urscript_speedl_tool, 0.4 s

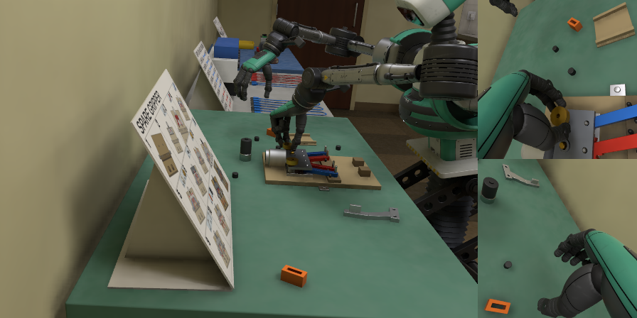R 68 318 1439, 0 100 1, -86 1 -50, 67, tips 15 6 125, 21 88 126, 4 88 126, -12 88 122, -28 90 109. L 155 392 1201, 0 100 -1, 53 -1 -85, 22, tips 16 -29 124, 24 -66 125, 6 -67 125, -10 -42 57, -22 -41 52. Base. Camera 446, 2 35 94, 100 -5 0

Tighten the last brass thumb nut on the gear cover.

speedl(in_tool([0.000, 0.000, 0.000, 0.00, 0.00, 0.00]), a=5) # right
rq_move(79) # right
set_thumb([0.000, 0.000, 0.000]) # right
set_index([0.000, 0.000, 0.000]) # right
set_middle([0.000, 0.000, 0.000]) # right
set_ring([0.000, 0.000, 0.000]) # right
set_little([0.000, 0.000, 0.000]) # right
speedl(in_tool([-0.003, 0.003, 0.000, -0.01, 0.00, 1.74]), a=5) # left
rq_move(236) # left
set_thumb([0.000, 0.000, 0.000]) # left
set_index([0.000, 0.000, 0.000]) # left
set_middle([0.000, 0.000, 0.000]) # left
set_ring([0.000, 0.000, 0.000]) # left
set_little([0.000, 0.000, 0.000]) # left
set_base([0.000, 0.000, 0.000])
